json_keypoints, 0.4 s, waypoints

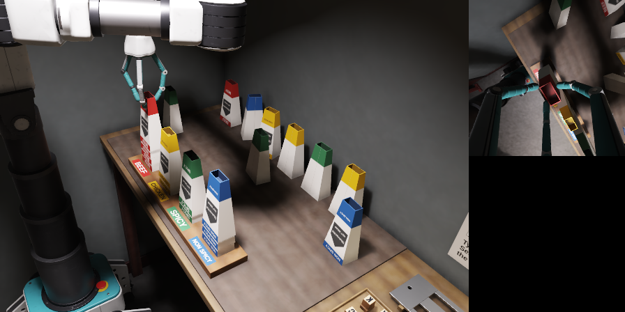R 337 -23 1063, 1 2 -100, 51 -86 -1, 43, tips 0 -27 199, 26 16 200, -23 12 199. Base. Camera -37 -1039 1616, 46 67 -58, 84 -55 3
{"arm": {"points": [335.7, -25.1, 1182.9, 321.1, 4.0, 1063.1, 353.6, -50.4, 1062.7], "thumb": [0.0, -27.0, 198.6], "index": [26.5, 15.6, 199.7], "middle": [-23.4, 12.4, 198.7]}, "base": [0.0, 0.0, 0.000]}

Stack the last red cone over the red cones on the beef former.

{"arm": {"points": [349.4, -22.3, 1242.9, 328.6, 17.6, 1123.2, 373.8, -58.1, 1122.6], "thumb": [0.0, -39.7, 199.6], "index": [36.0, 20.8, 199.6], "middle": [-35.5, 20.3, 199.4]}}
